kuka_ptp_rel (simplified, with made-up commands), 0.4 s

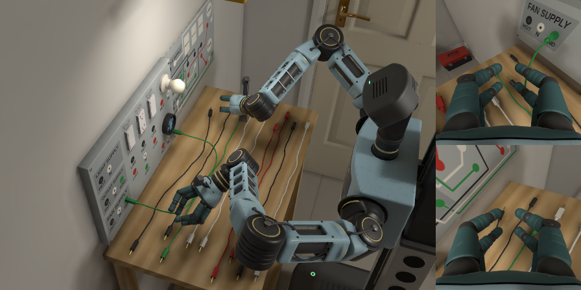R joints 124 33 -122 113 -119 95 47, 550 -232 97, 61 -56 -56, -77 -57 -27, 20, tips 19 -18 131, 19 18 131, -19 18 131, -19 -18 131. L joints 118 40 -117 119 -126 103 34, 531 257 99, 60 61 -51, 74 -66 9, 20, tips 19 18 131, 19 -18 131, -19 -18 131, -19 18 131. Torso joints 566. Base. Camera 174 963 1169, 23 -66 -71, -94 -33 0

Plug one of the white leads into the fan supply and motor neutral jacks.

R: PTP_REL {A1 -1.76, A2 -0.43, A3 -1.72, A4 -5.22, A5 7.21, A6 8.18, A7 2.55}
R: GRIP(19.5)
L: PTP_REL {A1 0.53, A2 -9.24, A3 -3.32, A4 -9.29, A5 13.34, A6 4.63, A7 9.92}
L: GRIP(19.3)
